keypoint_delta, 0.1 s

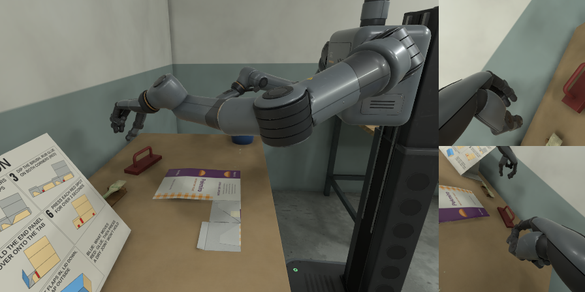R 5 300 1074, -17 98 -6, -92 -18 -36, 0, tips 35 77 95, 30 110 121, 6 40 65, -13 37 59. L -296 249 761, -46 89 -2, 75 38 -54, 28, tips 17 -24 124, 26 -69 124, 6 -69 125, -13 -41 67. Base. Camera 440, 0 37 93, 100 1 0

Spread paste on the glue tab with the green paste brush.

R500500500t500500500i500500500m500500500r500500500 L489510482531507503528517486t500500500i500500500m500500500r500500500 B500500500
